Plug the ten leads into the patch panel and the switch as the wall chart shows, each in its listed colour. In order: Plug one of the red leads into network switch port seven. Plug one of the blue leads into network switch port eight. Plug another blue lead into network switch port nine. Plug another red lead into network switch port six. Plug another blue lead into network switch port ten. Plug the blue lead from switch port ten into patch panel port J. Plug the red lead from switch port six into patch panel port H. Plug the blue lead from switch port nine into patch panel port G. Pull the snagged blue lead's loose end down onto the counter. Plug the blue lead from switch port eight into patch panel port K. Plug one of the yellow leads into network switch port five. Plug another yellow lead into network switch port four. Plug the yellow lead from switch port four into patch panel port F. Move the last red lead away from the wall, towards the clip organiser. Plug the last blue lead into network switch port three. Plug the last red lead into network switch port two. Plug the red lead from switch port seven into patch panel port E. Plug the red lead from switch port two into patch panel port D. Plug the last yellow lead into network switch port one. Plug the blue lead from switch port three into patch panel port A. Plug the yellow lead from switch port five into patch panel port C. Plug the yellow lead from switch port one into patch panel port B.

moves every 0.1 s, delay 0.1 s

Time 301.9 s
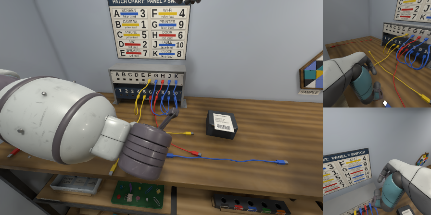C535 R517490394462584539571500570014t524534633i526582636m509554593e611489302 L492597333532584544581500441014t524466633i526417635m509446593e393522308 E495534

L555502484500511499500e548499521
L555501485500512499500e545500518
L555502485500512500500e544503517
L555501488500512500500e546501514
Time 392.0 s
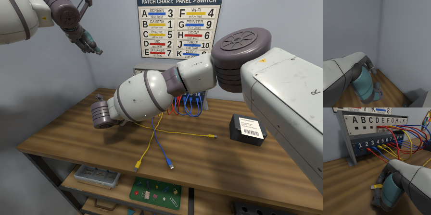C535 R456615386474584548588500548005t525538633i527573636m509554593e546523330 L416538421531584545582500443014t524466633i526417635m508446593e364505281 E495534

Rt500505498i501496497m500500497
Rt500509497i501494496m500499496
Rt500509496i501494496
Rt500510497i501492497m500500496 L500495500
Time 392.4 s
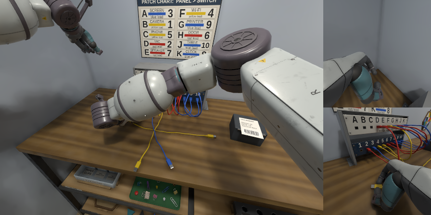C535 R456615386474584548588500548002t525540632i527571634m509554590e546523330 L416539421531584545582500443014t524466633i526417635m508446593e364505281 E495534

Rm500500496 L500487500
R498496499t500508498m500500496 L500477500
R495489497t500508497i502491496m500500496 L500469500
R492479495500502500500t500507497i502493496m500500496 L500468500
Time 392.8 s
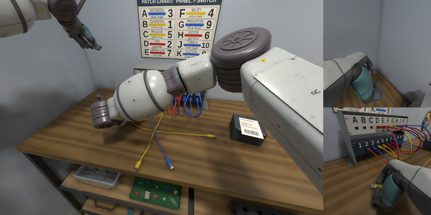C535 R456615386474584548588500548001t525541633i527571635m509554585e546523329 L416532421531584545582500443014t524466633i526417635m508446593e365503281 E495534

R491471494500507500500t500504498i501496498m500500496 L500472500
R493471495501512500500t499503499m500500496 L500482500
R497477498500516500500m500501497
R500484501500518500500t500505498i500495498
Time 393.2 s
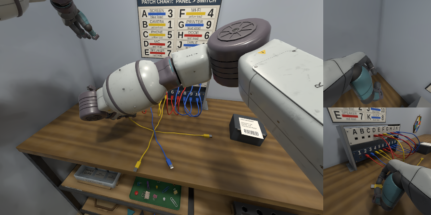C535 R453604384479583551593500538002t525540633i527571635m509554580e542519329 L416522421531584545582500443014t524466633i526417635m508446593e367499281 E495534

R502486502500519500500t501506497i501494497m500502499 L499501501
R502487502500519499500t501507497i501493497
R503486503500519499500t501508497i502492496e482507498
R503487507500519500500t501509496i502491495e484517501
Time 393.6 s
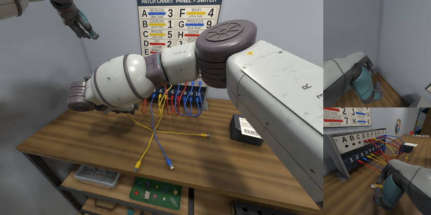C535 R455598385493584554599500512002t525541633i527571635m509556578e535519328 L415522421531584545582500443014t524466633i526417635m508446593e367499281 E495534

R506490514500519500500e486525502 Le501498499
R508496521499519500500t501510496i502490495e487532502
R511494532499519500500i501490495e481522499
R513499537499518500500t501509497i501491496e476516496
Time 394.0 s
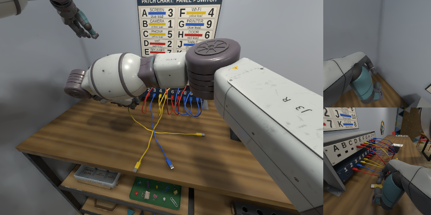C535 R458594391507585553599500486002t525541633i528571635m509556578e529527328 L415522421531584545582500443014t524466633i526417635m508446593e367498280 E495534

R513500541500516500500t501510496i501490495
R513502541500513500500
R513505540500508500500e476519493
R512506535501504500500e482520494
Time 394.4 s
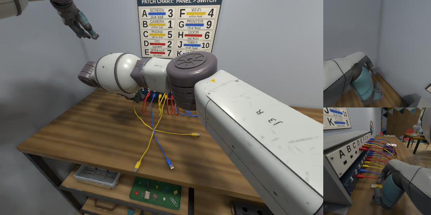C535 R464594407518586548594500465002t525541633i527571636m509556578e518534326 L415522421531584545582500443014t524466633i526417635m508446593e367498281 E495534

R510506527 L501500500
R506504517
R502502508
hold
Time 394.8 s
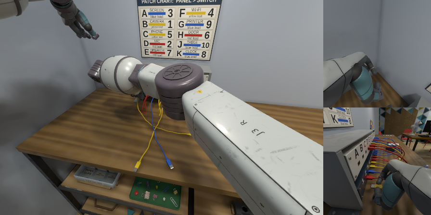C535 R468596416519586548593500462002t525541633i527571636m509556578e511540324 L416522421531584545582500443014t524466633i526417635m508446593e367498280 E495534

Rt500507497i501493497
Rt500504498i501495498
hold
hold
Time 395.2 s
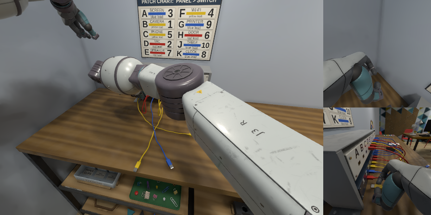C535 R468597417519585549593500463002t525541633i527571636m509556578e511540324 L416522421531584545582500443014t524466633i526417635m508446593e367498280 E495534

R502500505500499500500
R504500509500499499500
R505501511500499499500
R504501510t501505498
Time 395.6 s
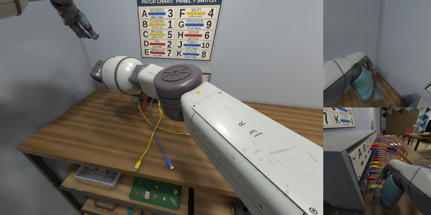C535 R469597419519585549593500464002t525541633i527571636m509556578e510540324 L416522421531584545582500443014t524466633i526417635m508446593e367498281 E495534

R502500507500499500500t500505498
Rt500506498i501494497
R500500500501499500500t500505498
hold
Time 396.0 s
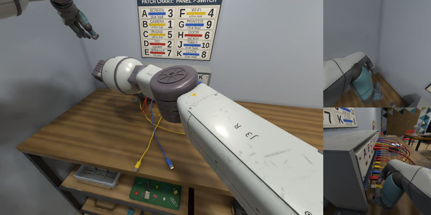C535 R469597421519585549593499465002t525541633i527571636m509556578e508541323 L416522421531584545582500443014t524466633i526417635m508446593e367498281 E495534

hold
hold
R500501502500501500500t500506498
R501501503499502500500t500510496i502491495m500500501
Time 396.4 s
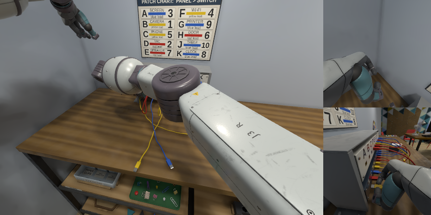C535 R469597421519585549594500465002t525541633i527571636m509556578e509541323 L416522421531584545582500443014t524466633i526417635m508446593e367498281 E495534

R502501505t500511496i502489495
R502500506t501513494i503487493
R502500506t501515493i503485492
Rt502517492i503483491m500500499
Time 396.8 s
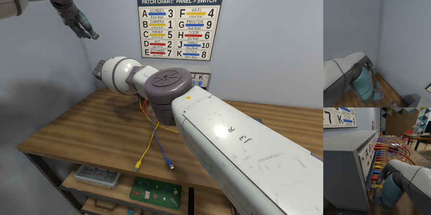C535 R470597423520585548593499463001t525541633i528571636m509556579e505542322 L416522421531584545582500443014t524466633i526417635m508446593e367498281 E495534

Rt502519491i502481489
Rt503521489i503480487
R502502503t503522488i503479486
Ri503479486
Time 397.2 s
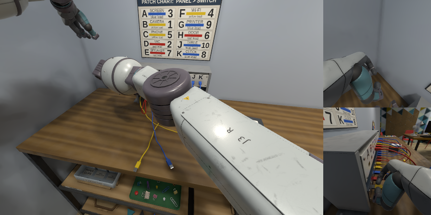C535 R470597423520585548593499463001t524542633i529570636m509556578e504542321 L416522421531584545582500443014t524466633i526417635m508446593e367498281 E495534

hold
hold
R501503504501500500500
R501504506502500499500
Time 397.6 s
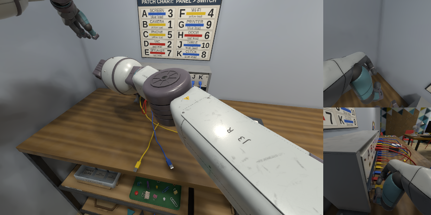C535 R470597424520585549593499463001t522542633i527571636m509556578e504543321 L416522421531584545582500443014t524466633i526417635m508446593e367498281 E495534

R501504508
R502505510501500500500
R502505511
R503505511
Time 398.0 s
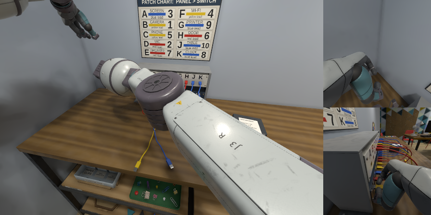C534 R470597426521584550593499463001t521542633i527571636m509556578e500544320 L416522421531584545582500443014t524466633i526417635m508446593e367498281 E495534

hold
hold
hold
hold
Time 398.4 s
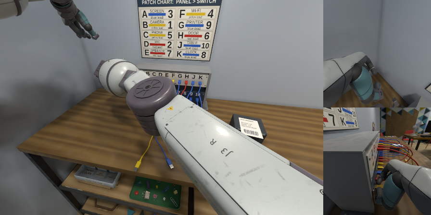C534 R470597427521584550593498463000t519543632i527571636m509556578e495546317 L416522421531584545582500443014t524466633i526417635m508446593e367498281 E495534

hold
R501503503t506515493i504483490
R500501500t502505498i501494497
R500501499t500499500i500501500
R499501499
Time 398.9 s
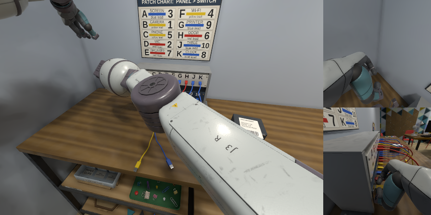C535 R470596426521584550593498463000t519543632i527571636m509556578e499545319 L416522421531584545582500443014t524466633i526417635m508446593e367498281 E495534

R499502495t500499500i500502500
R498503490500500501500t500499500
R498504487t500497500i499503500e524499512
R497504487t502495500i499507499m500499504e521501508
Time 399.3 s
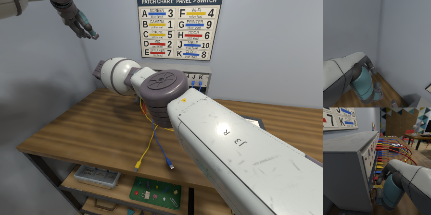C535 R470597424521584550593499463003t519541632i527573636m509556578e504543321 L415522421531584545582500443014t524466633i526417635m508446593e367498281 E495534

R497504487500500501500t503496500i499508499m500498508e518502507
R498502488t504499500m500498509
R499502492500501501500t503501501m500499509
R500501497i500501500m500500506
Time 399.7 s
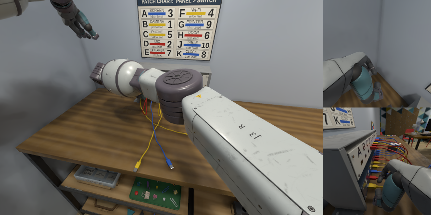C535 R469598419520584551593500463009t522537632i526580635m509554586e512543324 L416522421531584545582500443014t524466633i526417635m508446593e367498280 E495534

Ri500499500m500501504
Rm500501502
Ri500498500
hold
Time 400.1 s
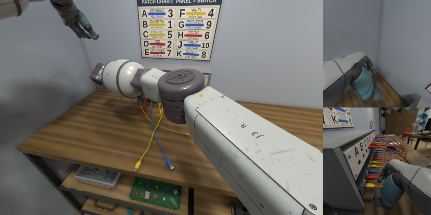C535 R469598418520584551593500463009t524538633i526580635m509554592e512543324 L416523421531584545582500443014t524466633i526417635m508446593e367498281 E495534

hold
Rt500504500i500496500
Ri501495500
hold
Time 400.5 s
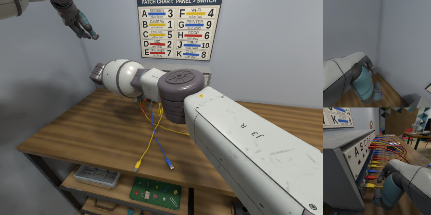C535 R469598418520584551593500463006t524540633i526578635m509555592e512543324 L416522421531584545582500443014t524466633i526417635m508446593e367498281 E495534

Rt501503500i501495500
Ri500495500
Rt500503500i500495500
Rt500503500i501495500
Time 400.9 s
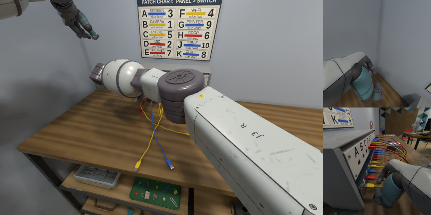C535 R469598418520584551593500463000t524544634i527573636m509555592e512543324 L416522421531584545582500443014t524466633i526417635m508446593e367498281 E495534

Rt500504500i501495500
Rt500504500i501494500
Rt500504499i501494499
R500501503t500505499i501494498
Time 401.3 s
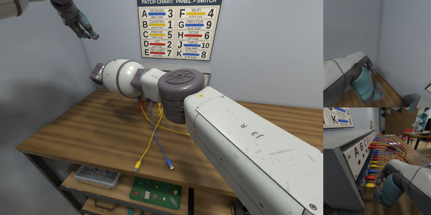C535 R469598418520584551593500463000t524547634i528568636m509555592e512543324 L416522421531584545582500443014t524466633i526417635m508446593e367498281 E495534

R501502506t500505499i500499499
R501502507t500504498i500495498
R503502509t502511493i502487492m500500497
R503502510t504518488i505480487m500499496
